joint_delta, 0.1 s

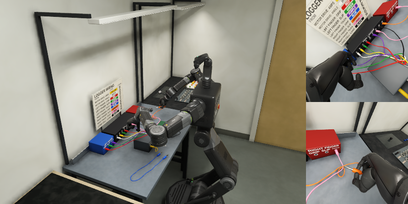R joints 92 64 -117 120 38 -69 131, 450 -301 927, 19 26 -95, 64 -77 -8, 1, tips 18 35 106, 19 57 107, 6 45 63, -10 43 56, -22 42 51. L joints 69 67 -73 120 60 -60 37, 445 243 999, 0 0 -100, -94 35 0, 17, tips 16 -25 106, 17 -69 107, 6 -44 75, -10 -40 66, -22 -39 60. Torso joints 356. Base. Camera -270 1595 1947, 35 -83 -43, -92 -38 -1

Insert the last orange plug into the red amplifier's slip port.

R476357543385587394644499t504522486i505479485m500500500r500500500l501499501 L500500500500501501499499t500499500i500501500m500500500r500500500l500500500 B500500500
